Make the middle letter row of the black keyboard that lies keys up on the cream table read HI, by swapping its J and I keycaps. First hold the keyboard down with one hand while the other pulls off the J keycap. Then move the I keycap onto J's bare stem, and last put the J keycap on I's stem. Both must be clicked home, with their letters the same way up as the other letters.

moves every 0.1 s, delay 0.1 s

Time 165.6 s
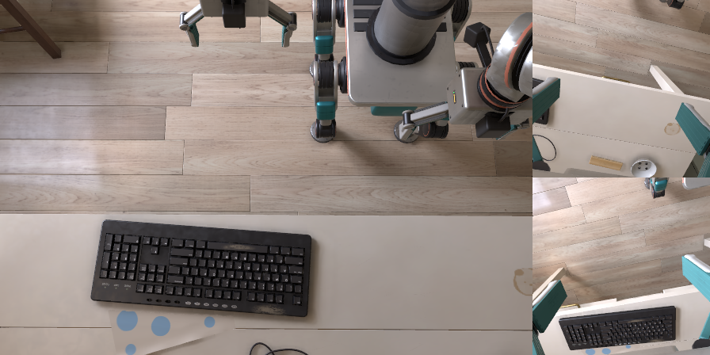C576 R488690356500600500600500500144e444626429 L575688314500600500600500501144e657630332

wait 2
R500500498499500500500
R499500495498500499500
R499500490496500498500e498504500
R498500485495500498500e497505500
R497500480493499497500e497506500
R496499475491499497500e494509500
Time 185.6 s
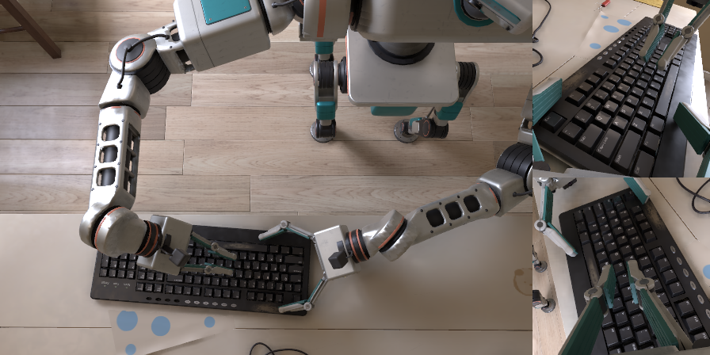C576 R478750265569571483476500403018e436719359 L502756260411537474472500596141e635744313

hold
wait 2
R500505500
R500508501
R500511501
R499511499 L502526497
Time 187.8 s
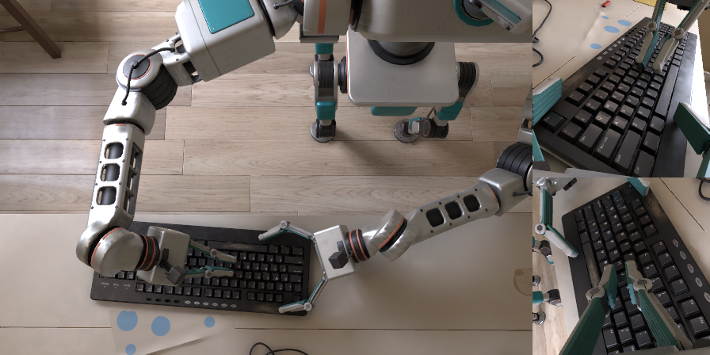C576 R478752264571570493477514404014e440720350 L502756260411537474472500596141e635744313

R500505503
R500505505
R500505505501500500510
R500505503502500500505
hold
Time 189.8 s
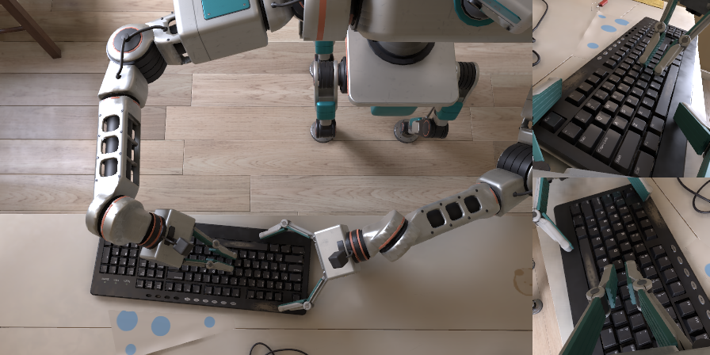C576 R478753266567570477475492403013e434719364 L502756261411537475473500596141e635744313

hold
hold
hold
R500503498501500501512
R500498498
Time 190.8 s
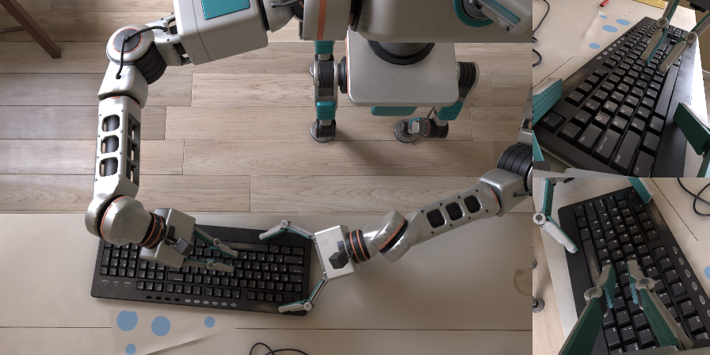C576 R479751267567571478476493403018e434719364 L502756260411537475473500596141e635744313

hold
hold
hold
hold
R499505498
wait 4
R498501496504501498500
R498499494508501497500
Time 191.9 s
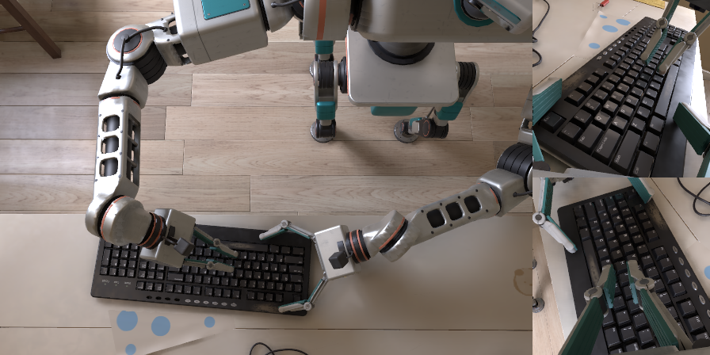C576 R479751266567571478476493403018e434719364 L502756260411537475473500596141e635744313

R498499493
R499501495505501498500
hold
hold
R499503498
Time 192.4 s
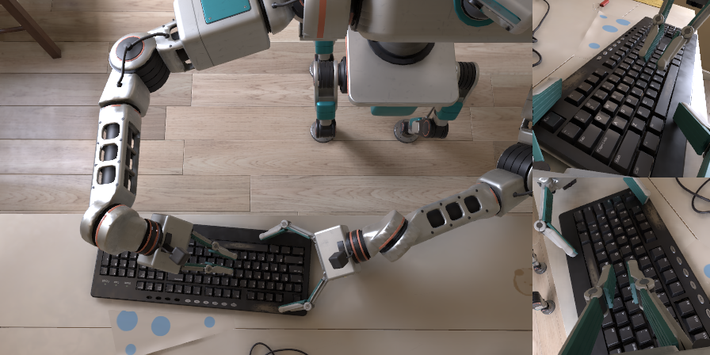C576 R478750265569570482475500403018e436719359 L502756260411537475473500596141e635744313

hold
R498505498
R498509498501499501500
R498512498
R499514498
R499513498500500500500
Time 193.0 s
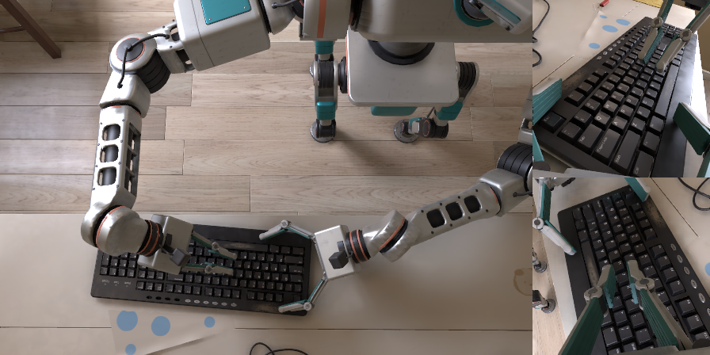C576 R478752265568571483475501403018e436719359 L502756260411537475473500596141e635744313

R499511498
R499510498
hold
hold
hold
R498508497
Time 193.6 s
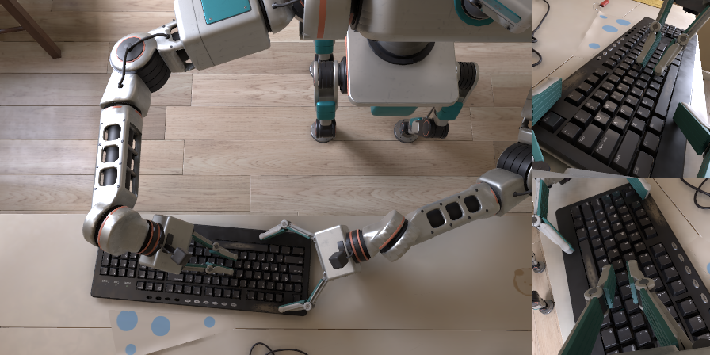C576 R478753265569570482475500403018e436720360 L502756260411537475473500596141e635744313

R497508495
R497508494503500500500
R497508493504500500500
R497508493506500499500
R497507493508501499500
R497507493510501499500
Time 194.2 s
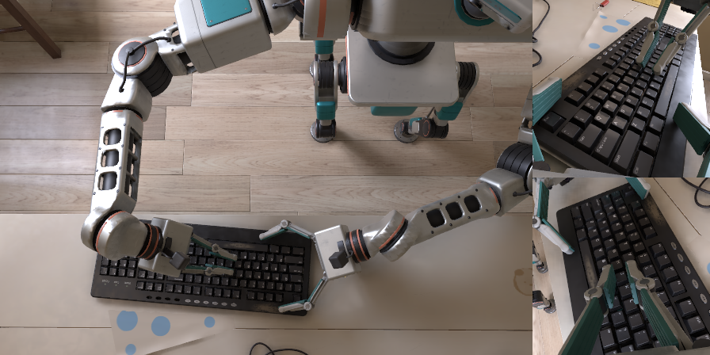C576 R478753265570570485476503403018e437720357 L502756260411537475473500596141e635744313

R497507493510501499500
hold
hold
hold
hold
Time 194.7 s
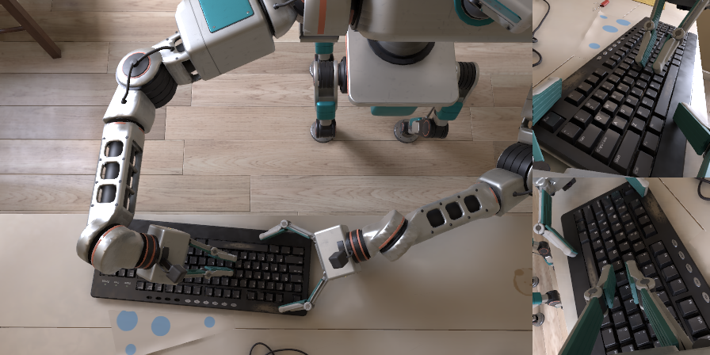C576 R478752264571570492476514404018e439720351 L502756260411537474473500596141e635744313

R497508495501501501481
hold
hold
hold
hold
hold
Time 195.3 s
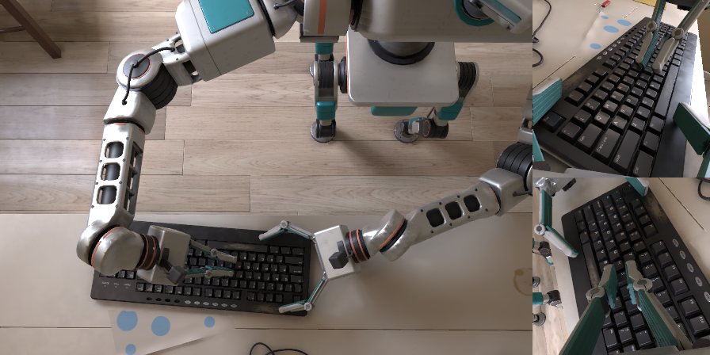C576 R478753264571570493476515404014e440720351 L502756260411537474472500596141e635744313

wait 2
R498508500
R499508504
R499508506
R500508506501500500510
R500508504502500500504
hold
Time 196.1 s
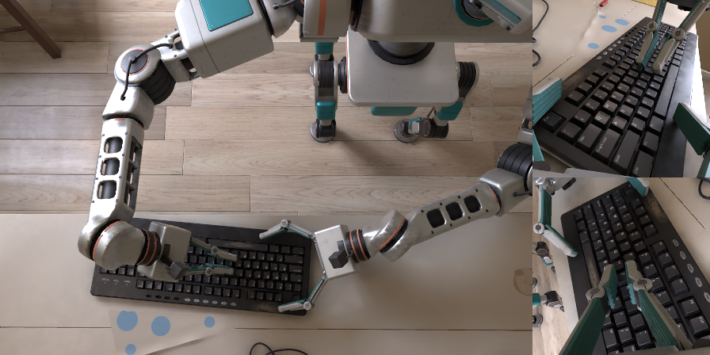C576 R478753265571570491475512404014e438720354 L502756261411537475473500596141e635744313

R499508499
R499508500502500500500
R499509501498500501500
R499509502493500503500
R499510502490500504500
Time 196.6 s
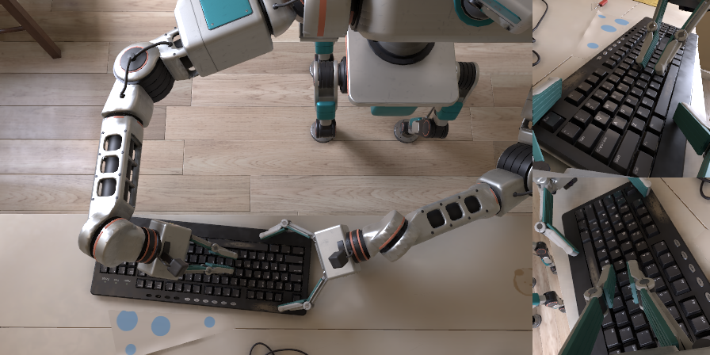C576 R478753266571570489475510404018e438720355 L502756261411537475474500596141e635744313

R500510502490500504500
R499509502493500503500
R499509501496500502500
hold
hold
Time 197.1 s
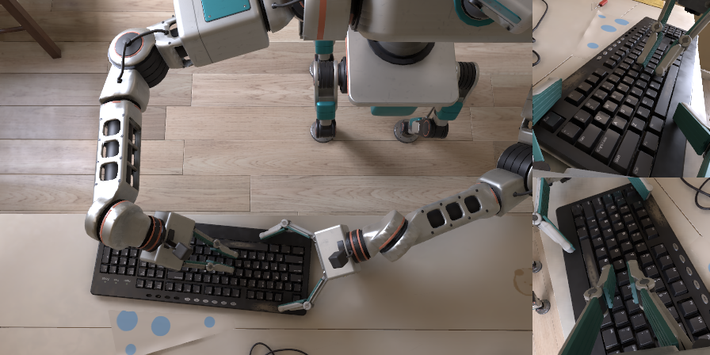C576 R478753266568570480475497403018e435720362 L502756261411537475473500596141e635744313

hold
hold
R499509500501500500481
hold
hold
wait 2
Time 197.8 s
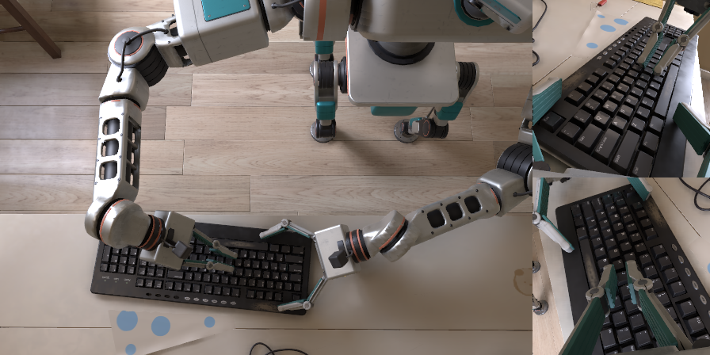C576 R478753266568570479475496403014e435720363 L502756261410537476474500597141e635744313

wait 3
R499505499
R499503498
R498500498
R498499498
R498498498
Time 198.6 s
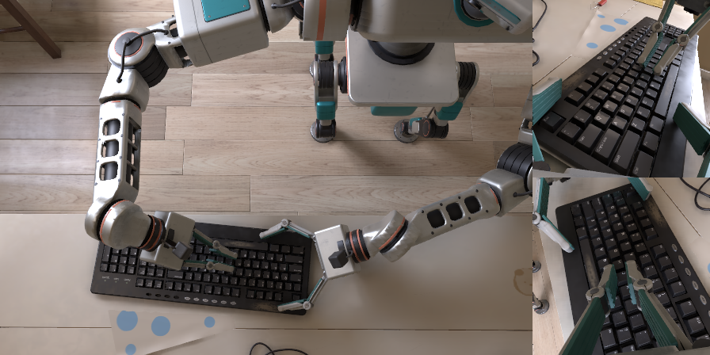C576 R478753266568570480475496403014e435720362 L502756261410537476474500597141e635744313

R498499498
R498498498
R498497498500500500500
hold
hold
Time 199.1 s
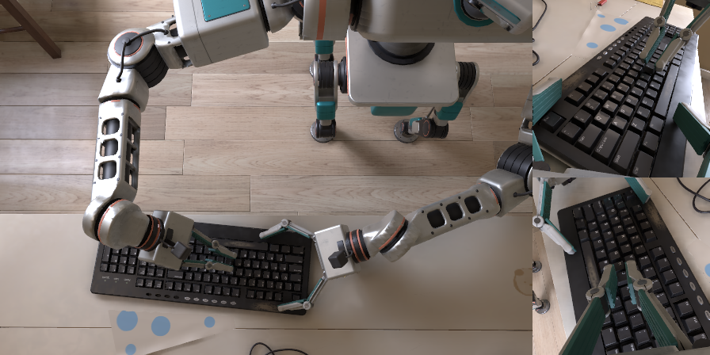C576 R478751266568571480475496403014e435719362 L502756261411538476474500597141e635744313

R500504498 L502528494
R499503498
R499502498 L502529494
R499502498
hold
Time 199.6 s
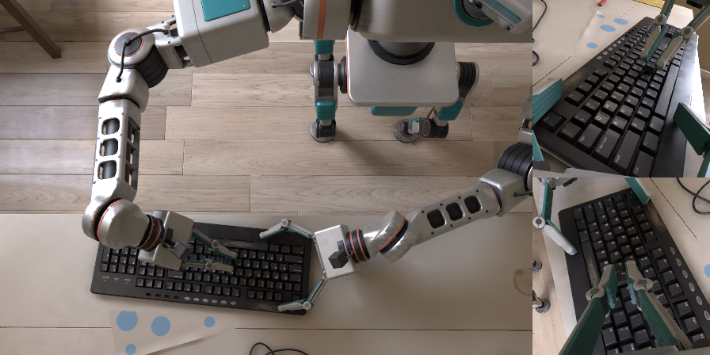C576 R478750266568571480475496403014e435719362 L502756261410537476474500597141e635744313

R499503498
R499503498
R499502498
hold
R499502498
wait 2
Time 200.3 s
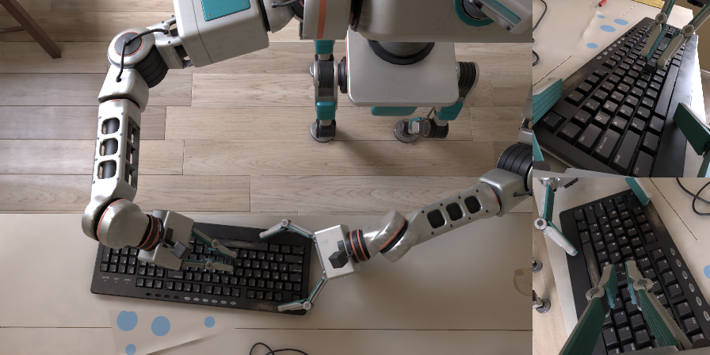C576 R478750266568571480475497403014e435719362 L502756261410537476474500597141e635744313

hold
R501503488501501500500 L502528494
R503503477501502500500
R507503464501503500500
R508502455500504500500
R509502450500505500500
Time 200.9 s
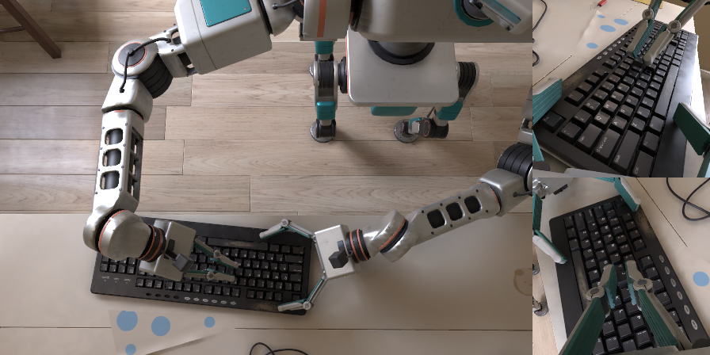C576 R480749260568571480473497404014e437720357 L502756261410537476474500597141e635744313

R510503448500506500500
R510506447500506500500
R510508449500506500500
R508513456
R506518466499504501500
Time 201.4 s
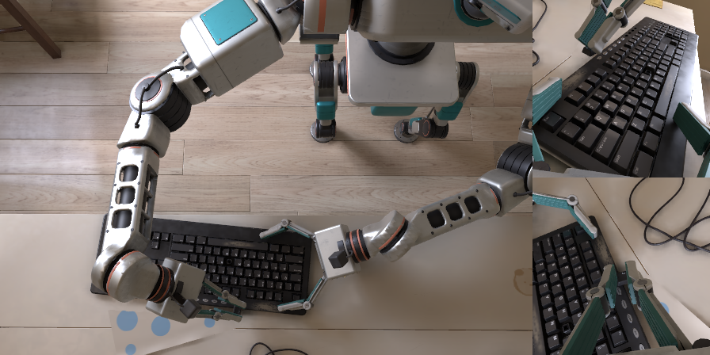C576 R484750240566571475467498406014e447722339 L502756261410537476474500597141e635744313

R502520479499503501500
R500519488
R499514495500502500500
R499511497501501500510
R499507498501501500508
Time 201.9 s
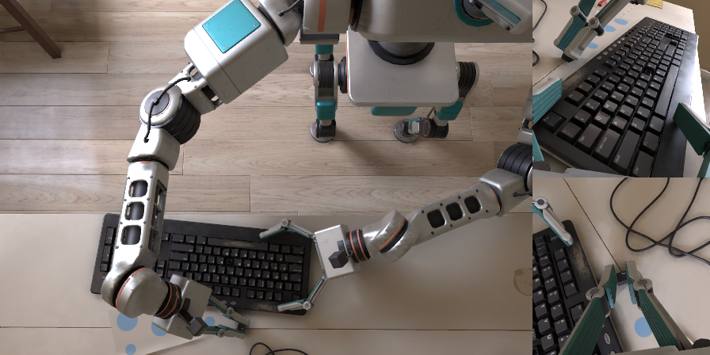C576 R485755233565571472464496407014e451723333 L502756261410537476474500597141e635744313

hold
hold
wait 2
R498496501500499499500
R496487506501498499495
R491479521501496499500
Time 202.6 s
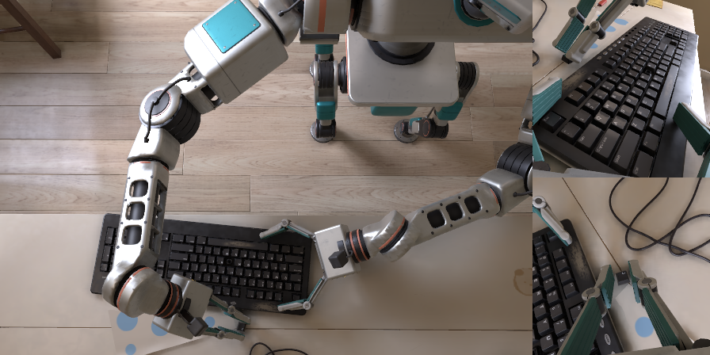C576 R485755233565571472463497407022e451723334 L502756261410537476474500597141e635744313

R486477536502495499500
R481484550502495499500
R479493555502495499500
R480503552503495499500
R483509544502495499500
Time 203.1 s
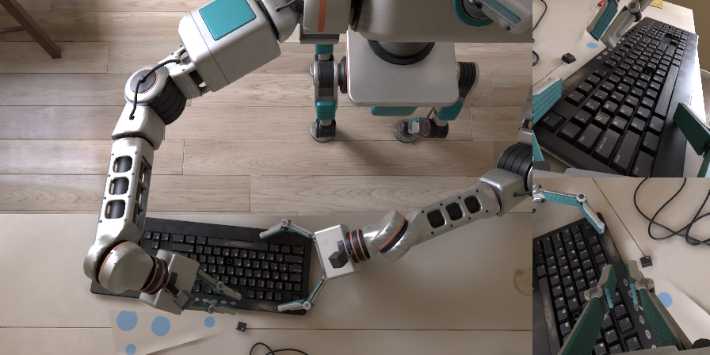C576 R480747248566571476468498405017e443720345 L502756261410537476474500597141e635744313

R488513531502496499500
R492514520502497499500
R496512509
hold
hold
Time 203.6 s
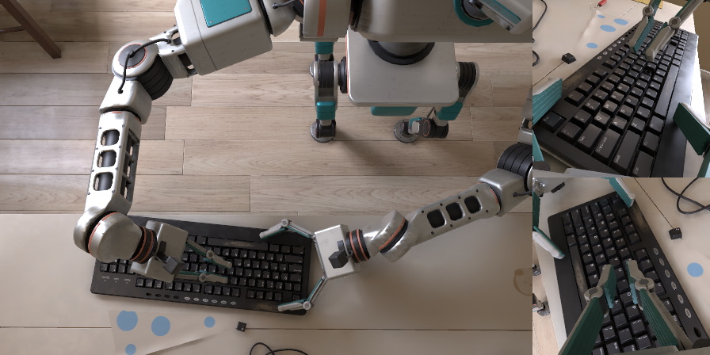C576 R476749261568571480473500404017e437720356 L502756261410537476474500597141e635744313

hold
R499504498
hold
R499506498
R499509498500499500500
R499513498
R498515498
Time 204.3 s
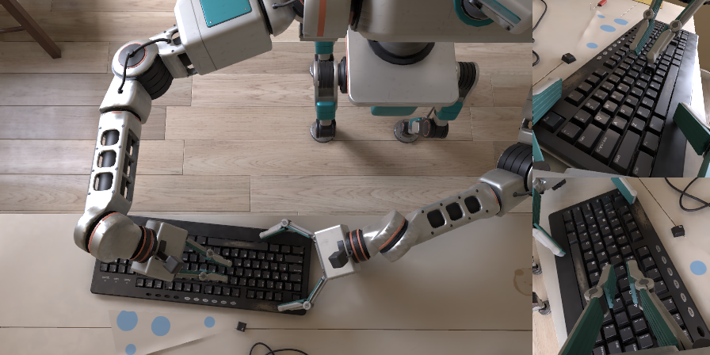C576 R476750262568571481473500404017e437720356 L502756261410537476474500597141e635744313

R498514498
R498511498
R498509497
R498509495
R498508494502500500500
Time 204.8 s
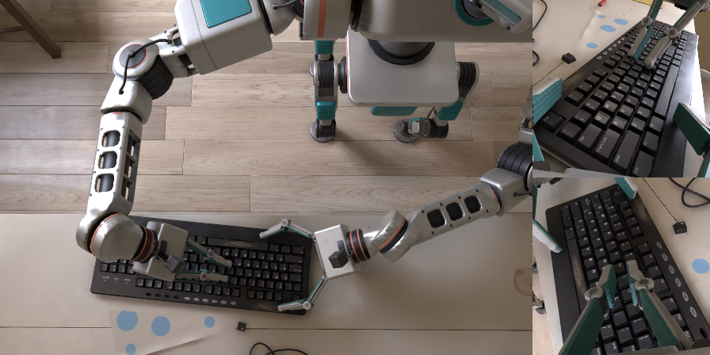C576 R475753262569570481474499403017e437721356 L502756261410537476474500597141e635744313

R498508493504500500500
R497508493506500499500
R497508493508501499500
R497507493509501499500
R497507494510501498500
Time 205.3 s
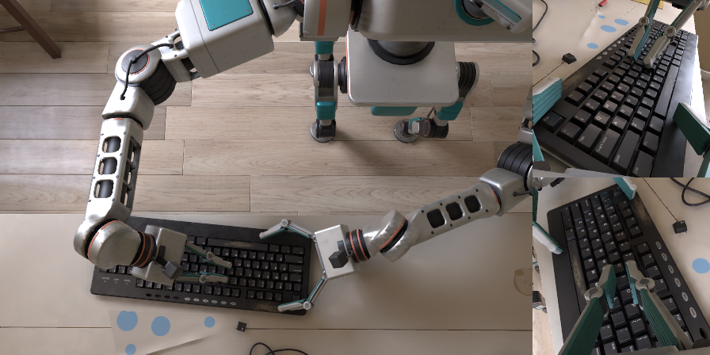C576 R475753261570570484475503403017e439721353 L502756261410537475474500596141e635744313

R497507495509501499500
hold
R497508496503501500483
hold
hold
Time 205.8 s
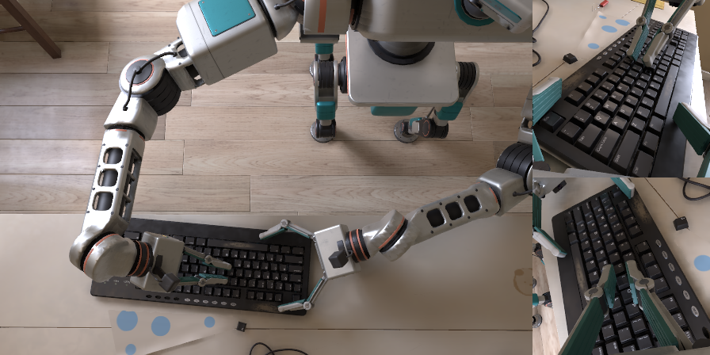C576 R475753260571570491475514404017e441720347 L502756261411537475473500596141e635744313

hold
hold
hold
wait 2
R498508500
R500508504
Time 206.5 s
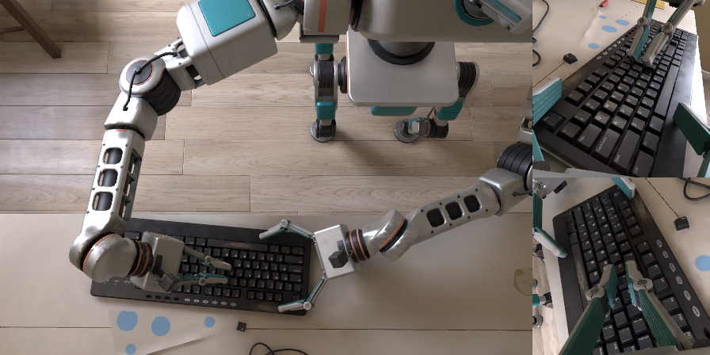C576 R475753260572569491475514404014e441720347 L502756261411537475473500596141e635744313

R500508506
R500508506502500501510
R500508504503500500504
R500508502502500500500
R499510499498500502500
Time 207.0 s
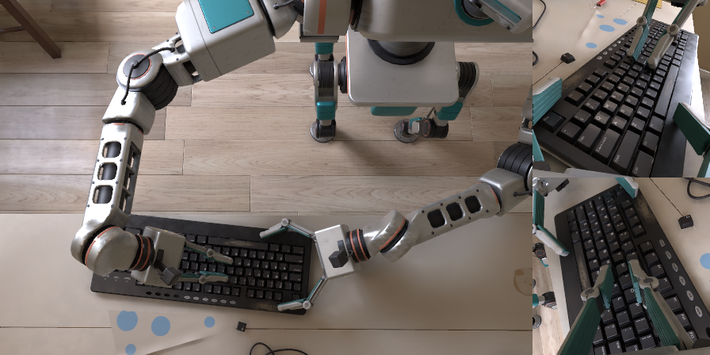C576 R476752262571570490474512404021e440720351 L502756261410537476474500597141e635744313

R500510502493500503500
R500510502490500504500
R500510503490500503500
R500509502493500503500
R500509501496499502500
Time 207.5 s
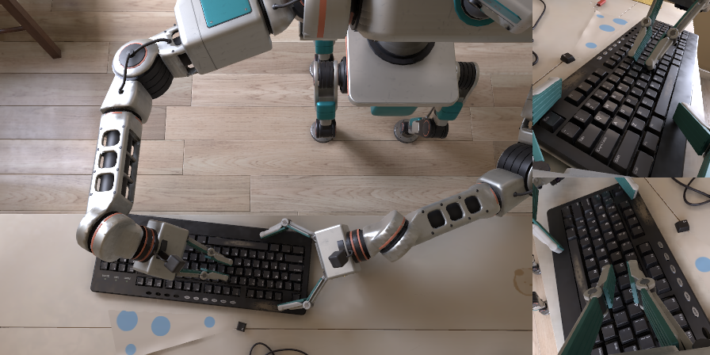C576 R476753262569570481473499404019e437721357 L502756261410537476474500597141e635744313

hold
R499508500501499500481
hold
hold
hold
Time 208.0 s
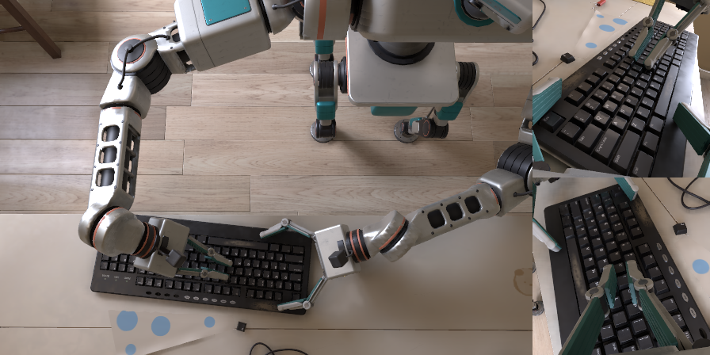C576 R476753262568570478474496404015e436721359 L502756261410537476474500597141e635744313

R500508502
hold
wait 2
R499505500
R499502498
R499500497
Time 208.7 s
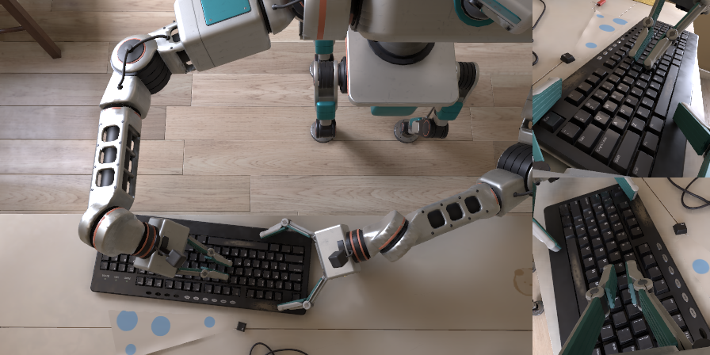C576 R476753262568570478474496404015e436721359 L502756261410537476474500597141e635744313

R499499498
R499498498
R499498498
hold
R499497498
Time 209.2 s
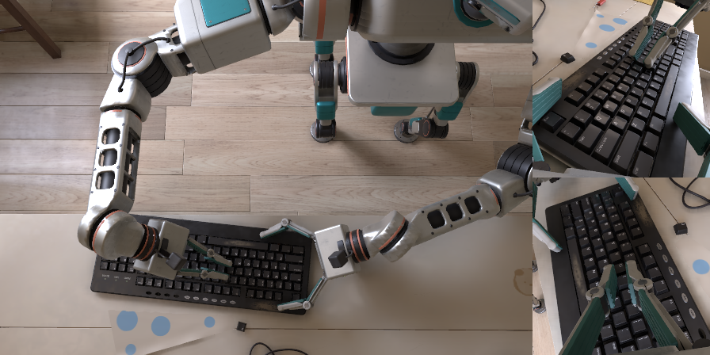C576 R476753262568571480474497403014e437721358 L502756261410537476474500597142e635744312

R499497498
R498498499
R498506498
L502529493
R499504498
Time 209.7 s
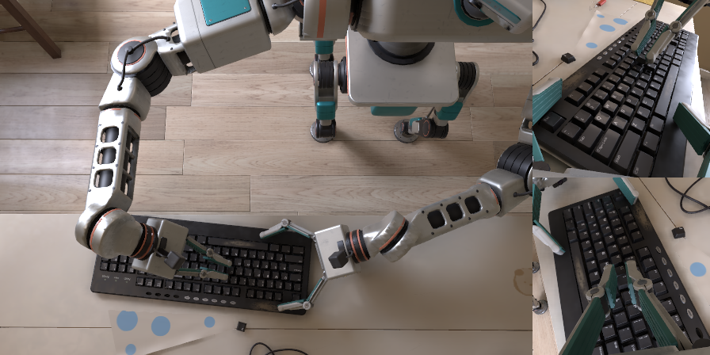C576 R476750262568570479474497403014e437720358 L502756261410537476474500597141e635744313

R499503498
hold
R499503498
R499503498
R499502498
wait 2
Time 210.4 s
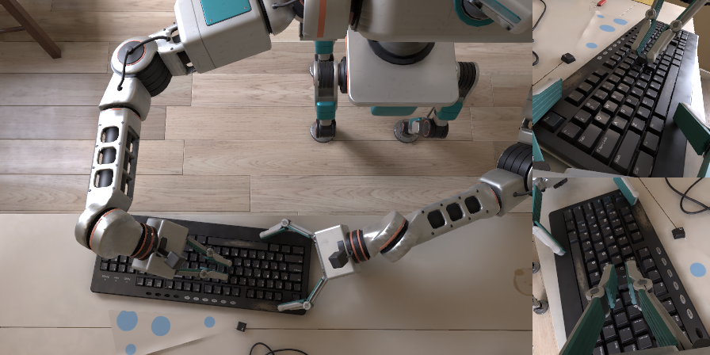C576 R476750262568571480474497403014e437720357 L502756261410537476474500597141e635744313

hold
R499503498
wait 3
R504504503500499500500
R508505509500498500500
R510506511500497500500
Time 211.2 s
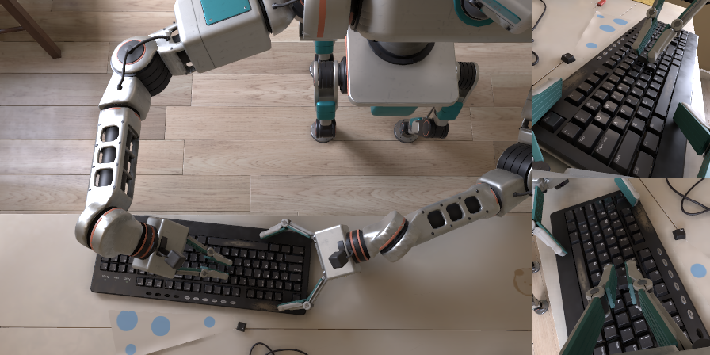C576 R476749263568571480475497403014e437720358 L502756261410537476474500597141e635744313

R509507509 L502528493
R506509504
R502511501
R500510499
R499508498501499500510
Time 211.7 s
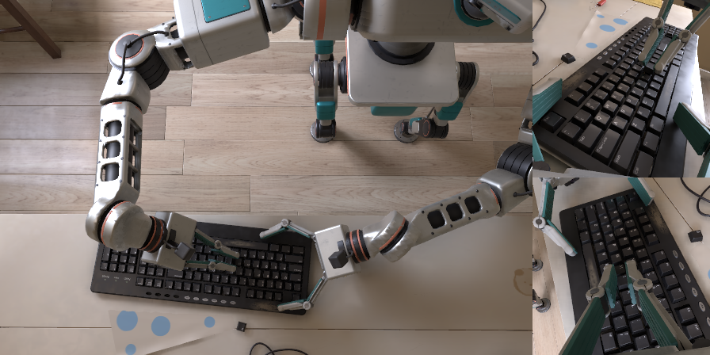C576 R480751266568571481477496403014e435720361 L502756261410537476474500597141e635744313

R499506498501500500506
hold
hold
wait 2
R497501498502502500500
R496498498503504499480
